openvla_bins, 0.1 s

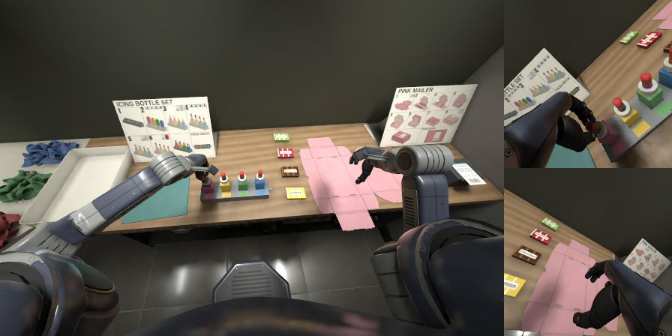R 370 10 595, 0 58 82, 18 -80 57, 68, tips 15 5 124, 24 88 125, 7 88 125, -10 41 66, -22 39 59. L -189 28 659, 0 57 82, -6 82 -57, 10, tips 15 -32 124, 24 -56 125, 6 -59 125, -10 -43 56, -22 -41 51. Base. Camera 709, 0 -57 -82

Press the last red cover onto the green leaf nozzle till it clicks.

128 128 128 128 128 128 180 128 128 128 128 128 128 128 128 128 128 128 128 128 128 128 128 129 129 128 128 128 0 128 128 128 128 128 128 128 128 128 128 128 128 128 128 128 128 128 128
